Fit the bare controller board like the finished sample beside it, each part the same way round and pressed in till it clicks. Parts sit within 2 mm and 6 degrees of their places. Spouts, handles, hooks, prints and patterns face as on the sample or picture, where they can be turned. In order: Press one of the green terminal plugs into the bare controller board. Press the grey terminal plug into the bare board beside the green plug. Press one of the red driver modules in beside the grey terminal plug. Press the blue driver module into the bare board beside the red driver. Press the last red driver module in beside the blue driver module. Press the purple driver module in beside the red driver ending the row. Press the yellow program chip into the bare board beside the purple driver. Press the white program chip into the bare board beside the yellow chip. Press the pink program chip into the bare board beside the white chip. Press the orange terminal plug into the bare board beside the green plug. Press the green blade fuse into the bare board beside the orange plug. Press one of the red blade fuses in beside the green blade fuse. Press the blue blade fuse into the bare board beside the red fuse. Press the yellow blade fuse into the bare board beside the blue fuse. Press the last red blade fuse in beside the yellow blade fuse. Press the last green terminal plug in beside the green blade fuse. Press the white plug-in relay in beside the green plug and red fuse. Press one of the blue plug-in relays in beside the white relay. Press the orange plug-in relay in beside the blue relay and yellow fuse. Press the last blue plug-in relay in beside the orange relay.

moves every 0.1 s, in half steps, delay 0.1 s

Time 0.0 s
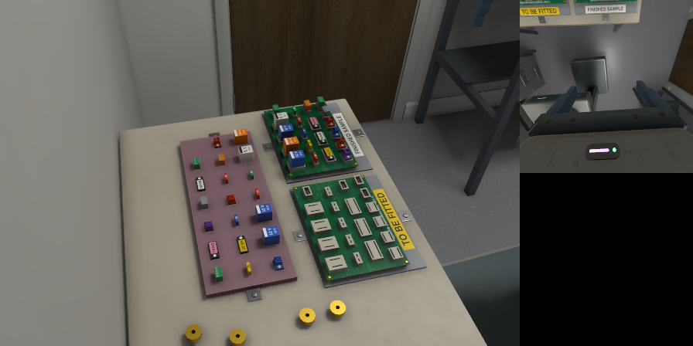C545 R595616478500600500471500596110e673531448

hold
B504500499
B515500497
B530500495
B544500492
B555499489
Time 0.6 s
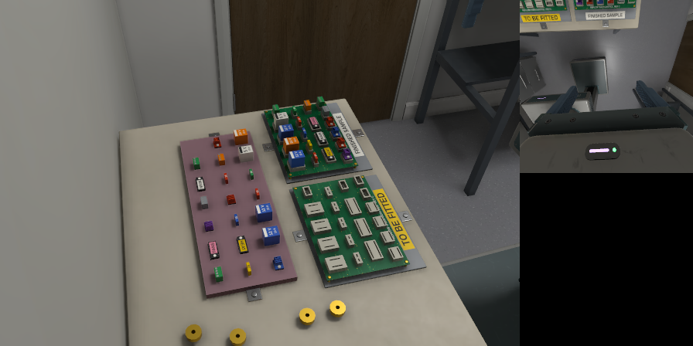C545 R588616477499600500471500596110e668531446

B562499487
B565499488
B564499490
B558499490
B549500492
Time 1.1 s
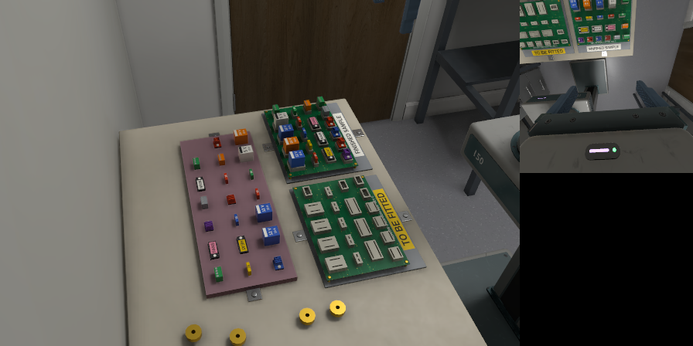C545 R559616473500600500475500597110e639531439

B536500495
B521500497
hold
hold
hold
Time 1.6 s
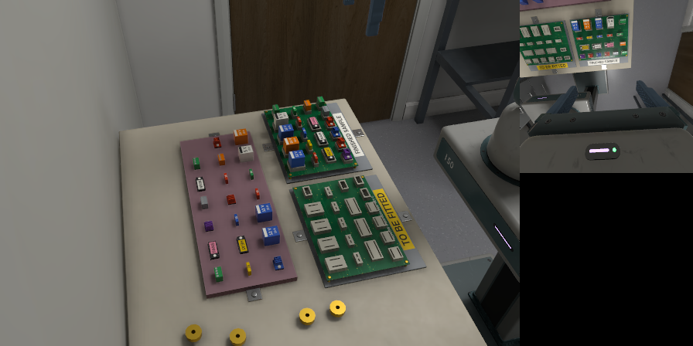C545 R547616471500600500477500597110e623531435

hold
hold
hold
R481514493500510500460
R460530484500522500460
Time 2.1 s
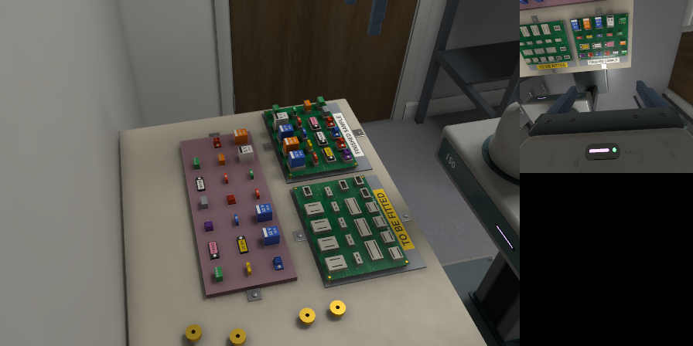C545 R548616471500600500477500597110e624531436

R433548474500536498460
R420556468500544500460
R412562466500548500460
R410564466500550500481
R410564464500550500500
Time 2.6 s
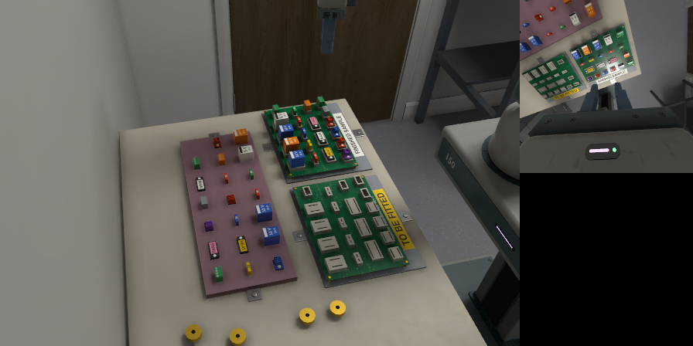C545 R530629464500600500511500599020e603535426

R410564464500550502500
R412562464500548502500
R412562464500548502500e409560460
R410564464500548500500
R410564464500550500500
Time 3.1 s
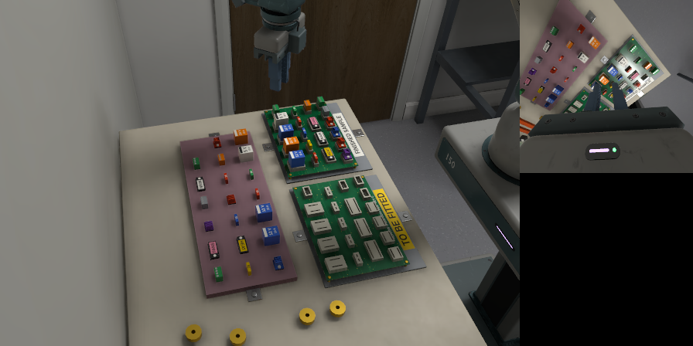C545 R508645455500600500552500585021e578547416

R412564464500550502500
R414562467500550502500
R412562466500548502500
R410562466500548500500
R412564464500550500500
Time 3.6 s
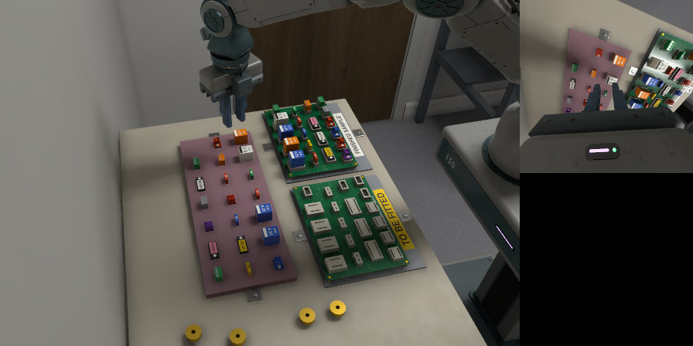C545 R486661447500600500583500556021e558566409

R416560465500548500500
R432544471500540502500
R448524480500530502500e472554496
R473506492500518502500
R490500497
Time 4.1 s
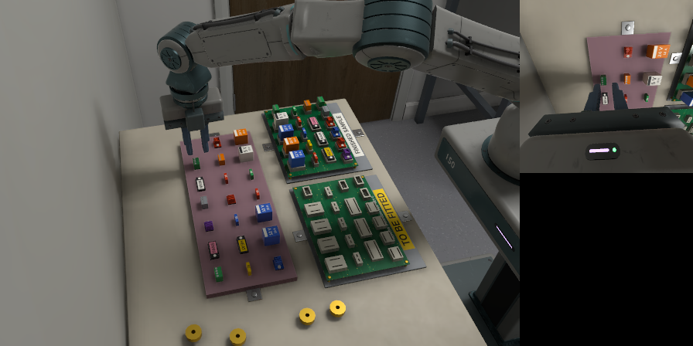C545 R468672440500600500597500524021e546586407

hold
hold
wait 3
R500500500
R500504500
R498528502
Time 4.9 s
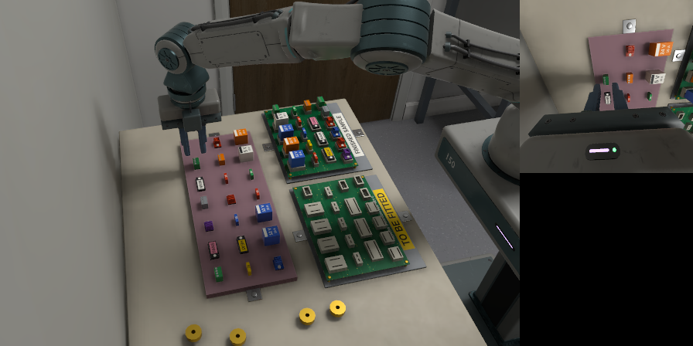C545 R468672440500600500597500523021e545587407

R498552502500502500500
R500554502
R500534502
R502514500
hold
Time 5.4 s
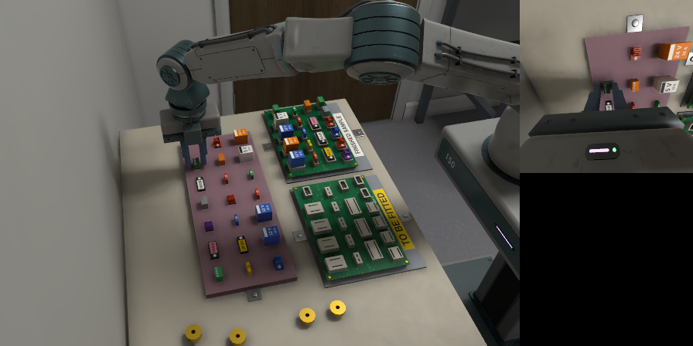C545 R468681440500600500597500522021e543591407

hold
hold
hold
R500500500502500500479
R500502500
R500502500500500500500
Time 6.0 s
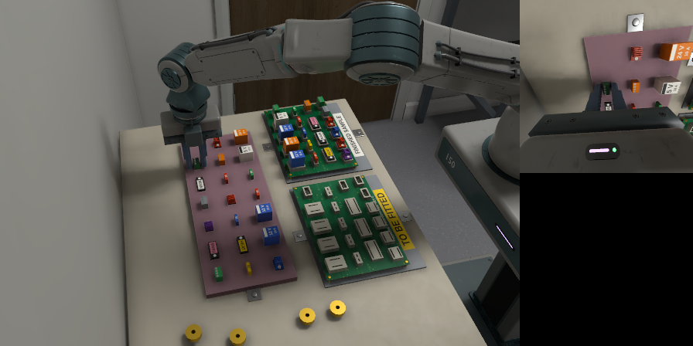C545 R468682440500600500597500522011e543591407

hold
hold
hold
hold
R500482500
R502462500
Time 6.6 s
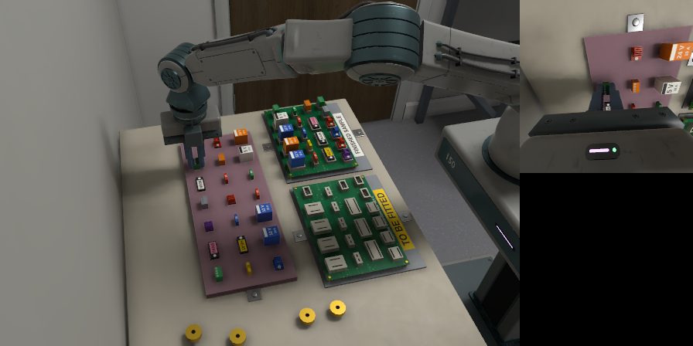C545 R468682440500600500597500522010e543591407

R510446500
R527448496
R552454492
R579464488e550432461
R599478485
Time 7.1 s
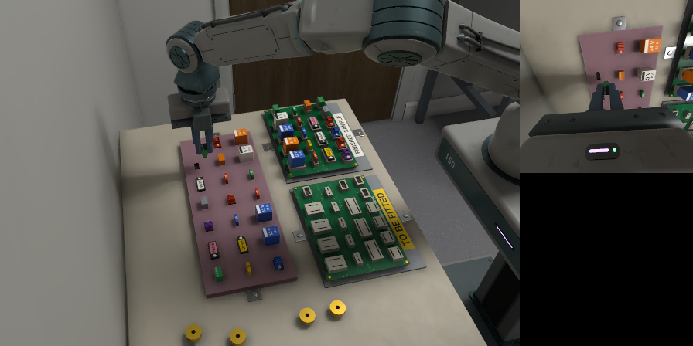C545 R475670439500600500597500522010e548582405

R608492482
R610500482
R612500483
R612500483
R612500483e569446484
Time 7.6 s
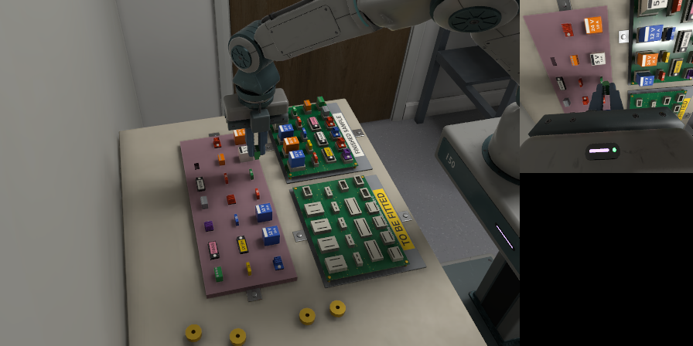C545 R502668435499600500597501523010e564564397

R610500484e569450488
R610500482e572450495
R612498483e573450501
R612500483
R610502484
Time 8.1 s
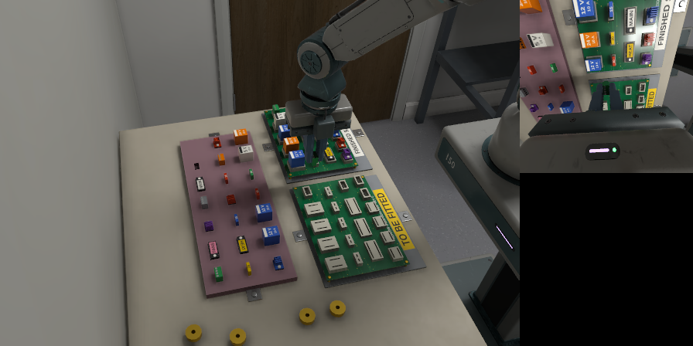C545 R530668431499600500597501522010e582551395

R603506485
R579518488
R548526493
R519522497
hold
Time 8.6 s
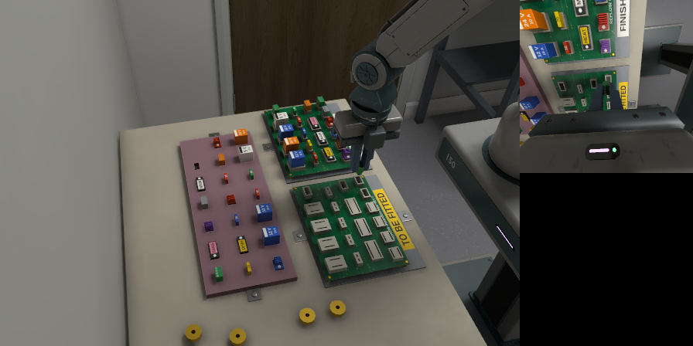C545 R550672428500600500597500523010e594543399

hold
R500500500
hold
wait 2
R500512502
R502522502
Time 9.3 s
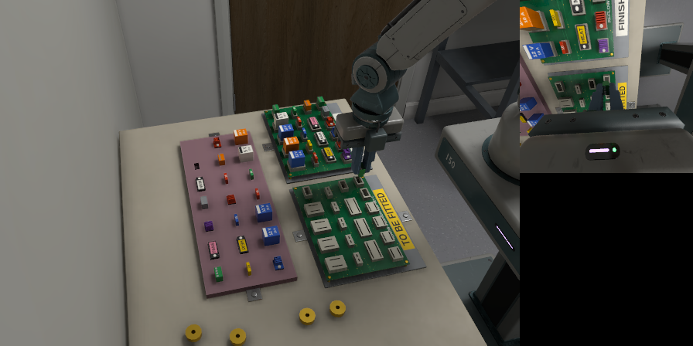C545 R550673428500600500597500523010e594543399

R504524503
R502518500
R500528500
R500538498
R500534500500498500500
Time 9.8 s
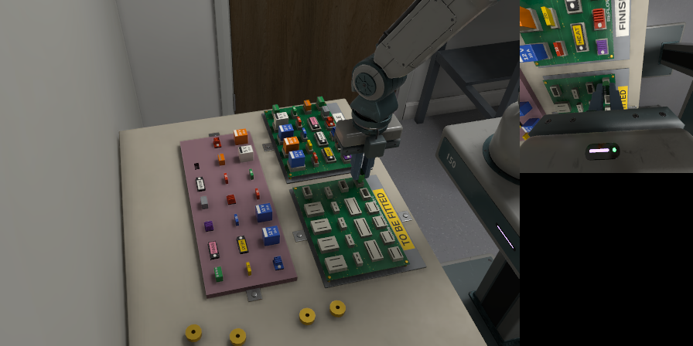C545 R550678428500600500597500523010e589545399

R500514500
R500506500
R500500500
hold
hold
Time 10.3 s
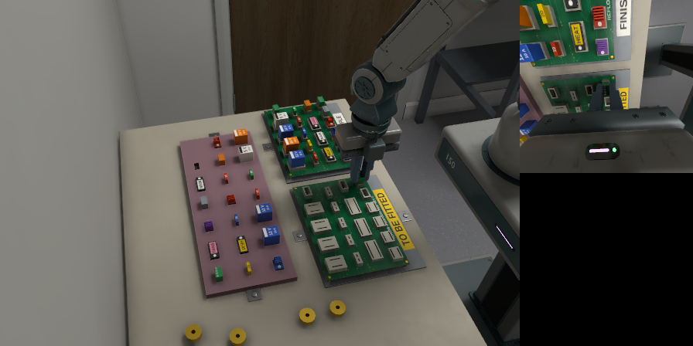C545 R550679428500600500597500523010e588546399

R500498500500500500511
hold
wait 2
R500498500
R500484500
R496470499
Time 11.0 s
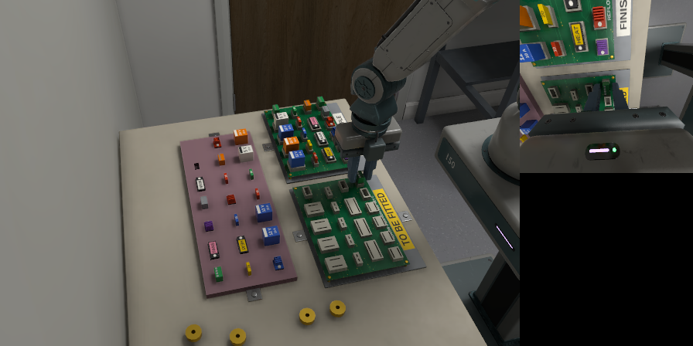C545 R550678428500600500597500523021e588546399

R477472494
R453484491
R421496486e465532466
R402500481
R392500479
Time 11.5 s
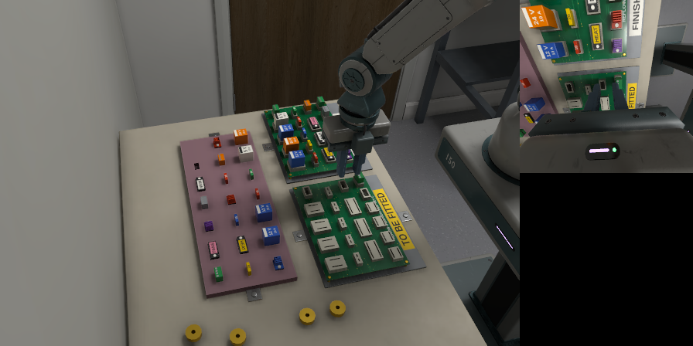C545 R542674426500600500597500523021e589547396

R392500479
R392500479
R392500479500500500500
R390500479
R392500479e443558487
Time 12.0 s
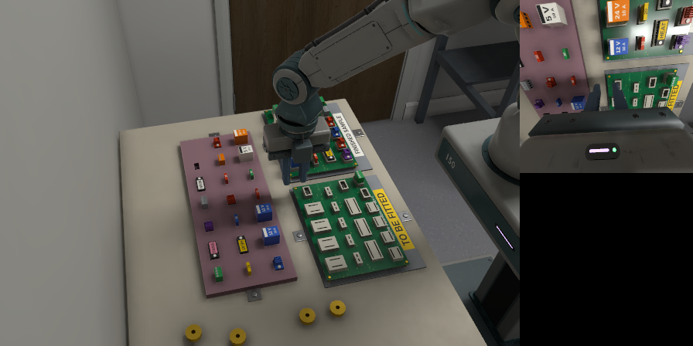C545 R515674421500600500597500523021e575559389

R392500479e445562492
R392500479
R392500479
R396500482
R415500485
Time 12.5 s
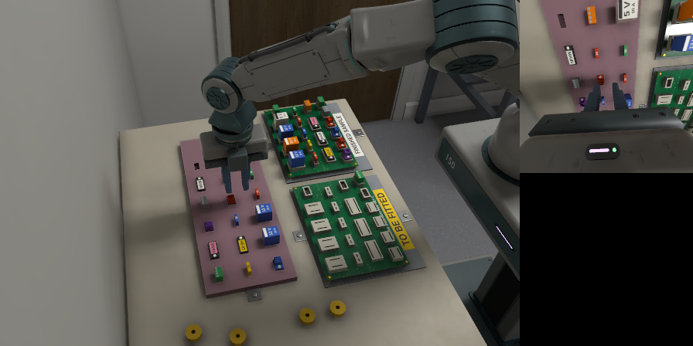C545 R487674415501600500597499523021e560575388

R441500489
R471498494
hold
R498500500
hold
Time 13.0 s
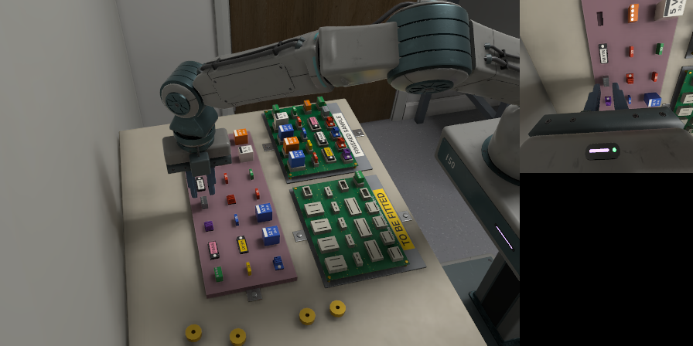C545 R474674413500600500597500523021e553583391

hold
hold
R500522502
R500542502
R500546500
R500530498
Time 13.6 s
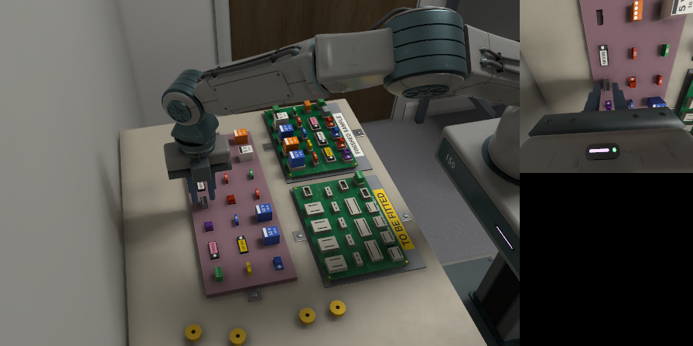C545 R474679413500600500597500523021e552585391

R502514500
hold
hold
hold
R500500500500500500478
R500502500
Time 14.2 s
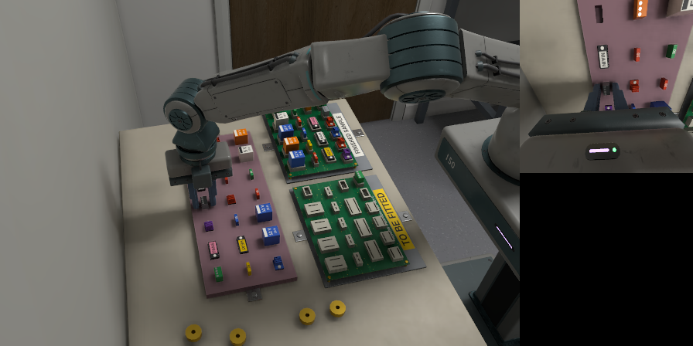C545 R474682413500600500597500523021e551587391

hold
hold
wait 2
R500482500
R502462500e509484495
R514448500
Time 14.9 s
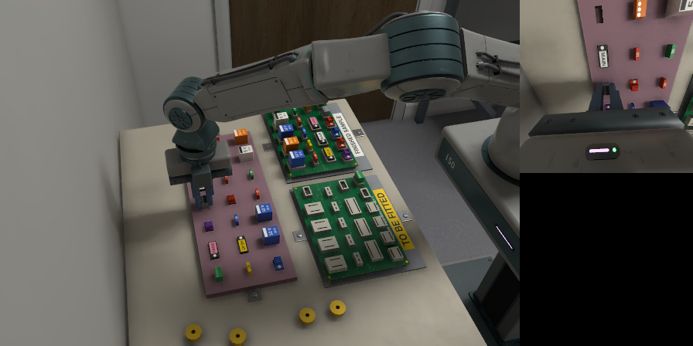C545 R474680413500600500597500523010e551586391

R534452501
R566464506
R594478508
R612492507
R616498508e567436484
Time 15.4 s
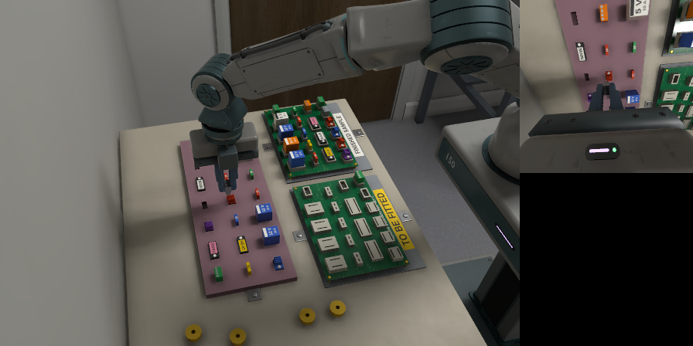C545 R489671414499600500597501523010e561574388

R616500510e568440490
R618500510e567442498
R616500510e566444504
R616500510e567446510
R616500508e567448514
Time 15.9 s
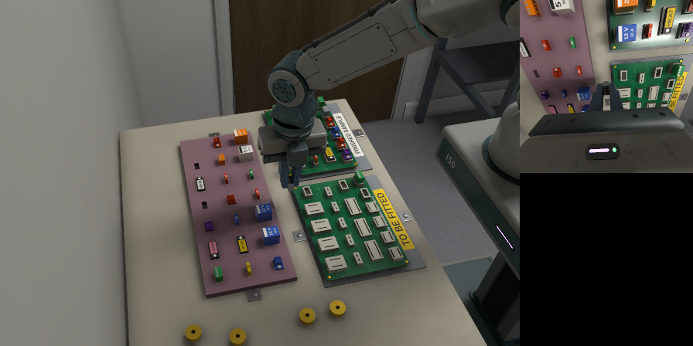C545 R518671417500600500597500523010e578558387

R616500510e568448520
R616500510e567450526
R612500509e566456530
R590500508e555466527
R562500505e537478520
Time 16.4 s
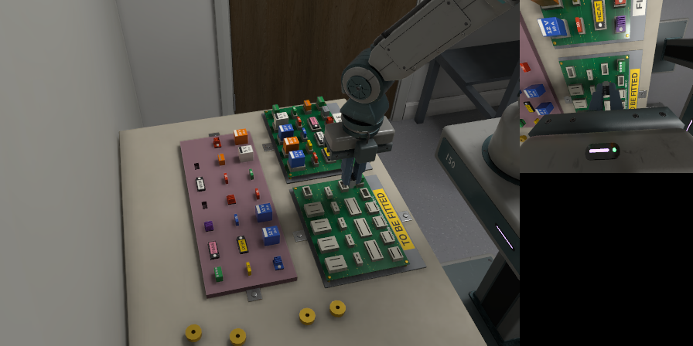C545 R547671419500600500597500523010e595545393

R530500503e519488509
Re506496503
R502500500
hold
R500500500
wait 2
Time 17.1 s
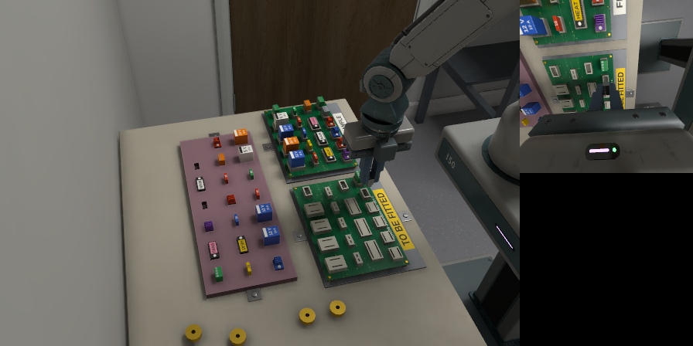C545 R552671419500600500597500523010e600542396

R500518500
R498534500
R498534500
R498524500
R502528500
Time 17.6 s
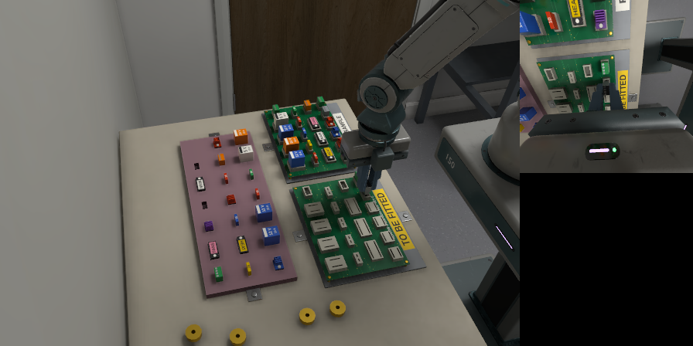C545 R552676419500600501597499523010e595544395

R498538500
R498528500
R498518500500500500500
R500506500
R500500500
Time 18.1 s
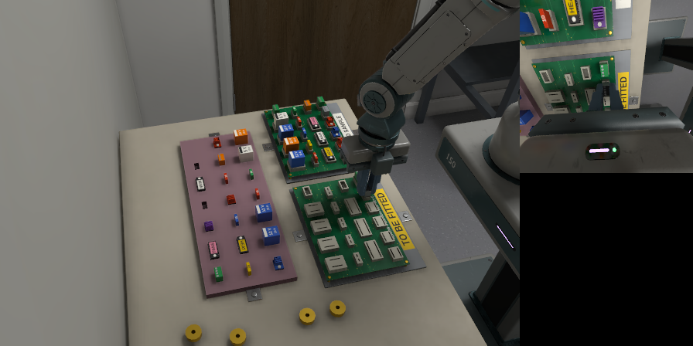C545 R552679419500600500597500523010e592546395

hold
hold
R498500500500500500514
hold
hold
hold
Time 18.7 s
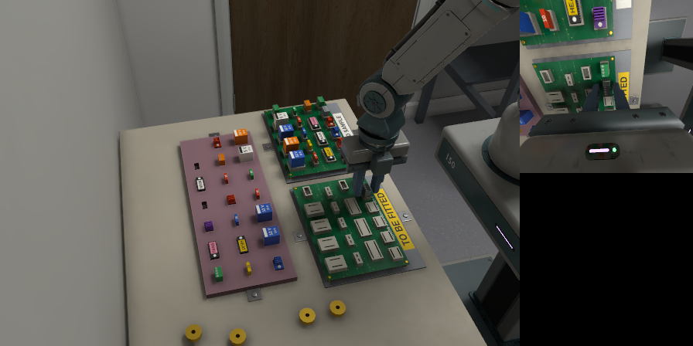C545 R552679419500600500597500523024e592546395

R500496500
R500482500
R498470500
R478472499
R452484499
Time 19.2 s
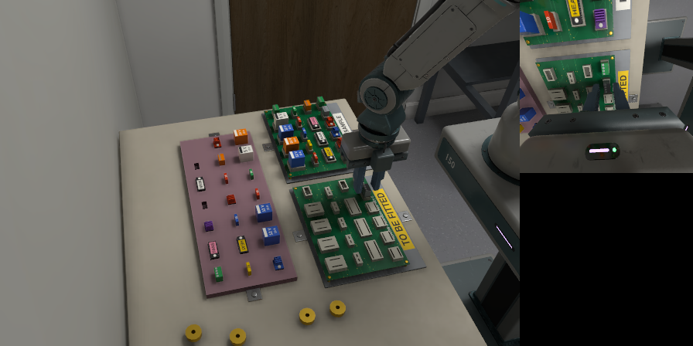C545 R552676419500600500597500523024e595544395

R421496498e460530472
R404500495e444542467
R394500494e438546470
R389500495e438548480
R389500497e438550484
